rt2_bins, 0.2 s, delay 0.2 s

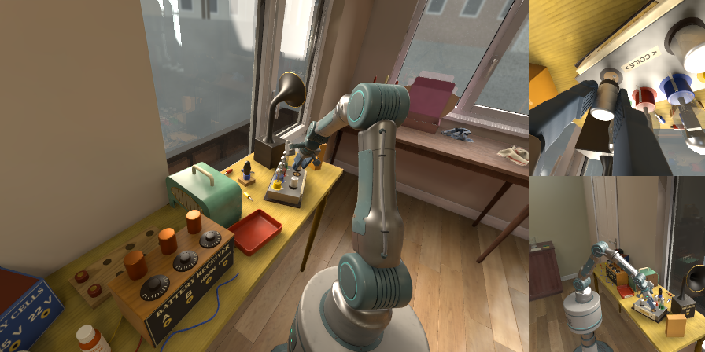R 307 -586 1059, 27 -33 -90, 77 64 0, 29. Base. Camera 227 395 1645, 19 -81 -56, -95 -29 9

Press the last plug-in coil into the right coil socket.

0 128 128 124 128 128 123 251 128 128 128
